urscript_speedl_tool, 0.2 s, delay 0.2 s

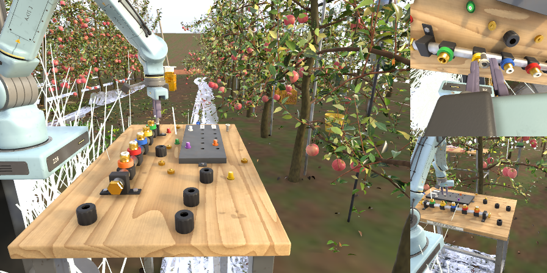R -163 183 852, 1 100 0, 42 0 -91, 18. Camera 1155, 0 30 95, 100 0 0

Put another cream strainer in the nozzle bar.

speedl(in_tool([-0.031, -0.019, 0.010, -0.01, 0.02, -0.06]), a=5)
rq_move(225)
